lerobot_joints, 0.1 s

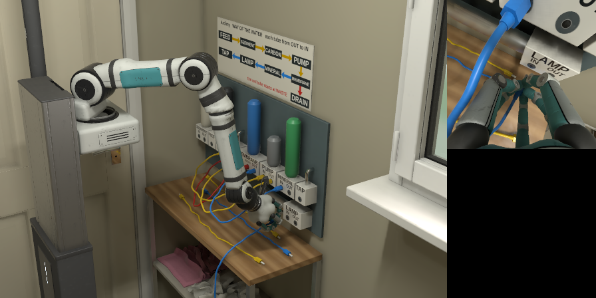R joints 47 73 94 107 43 -33, 566 -298 911, 71 19 -68, -23 -85 -48, 10, tips 0 -8 141, 11 -4 143, 4 12 143, -7 17 145, -11 -8 143. Torso joints 935. Base. Camera -578 -1834 1956, 48 79 -38, 85 -52 -1
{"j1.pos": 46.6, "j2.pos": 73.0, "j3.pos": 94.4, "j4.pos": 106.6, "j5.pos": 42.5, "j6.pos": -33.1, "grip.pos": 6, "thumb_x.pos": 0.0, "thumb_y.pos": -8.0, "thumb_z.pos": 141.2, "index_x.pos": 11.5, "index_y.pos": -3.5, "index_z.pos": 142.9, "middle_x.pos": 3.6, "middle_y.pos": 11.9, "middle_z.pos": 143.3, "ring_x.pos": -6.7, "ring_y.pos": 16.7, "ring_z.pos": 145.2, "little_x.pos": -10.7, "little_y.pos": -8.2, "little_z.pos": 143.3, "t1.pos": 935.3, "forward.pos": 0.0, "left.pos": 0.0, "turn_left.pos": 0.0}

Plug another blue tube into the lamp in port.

{"j1.pos": 44.7, "j2.pos": 72.0, "j3.pos": 92.8, "j4.pos": 102.7, "j5.pos": 38.5, "j6.pos": -27.0, "grip.pos": 0, "thumb_x.pos": 0.0, "thumb_y.pos": 4.8, "thumb_z.pos": 133.0, "index_x.pos": -9.3, "index_y.pos": 2.6, "index_z.pos": 126.7, "middle_x.pos": -7.6, "middle_y.pos": -10.4, "middle_z.pos": 125.2, "ring_x.pos": 7.8, "ring_y.pos": -10.6, "ring_z.pos": 124.1, "little_x.pos": 13.3, "little_y.pos": 4.8, "little_z.pos": 123.3, "t1.pos": 935.3, "forward.pos": 0.0, "left.pos": 0.0, "turn_left.pos": 0.0}
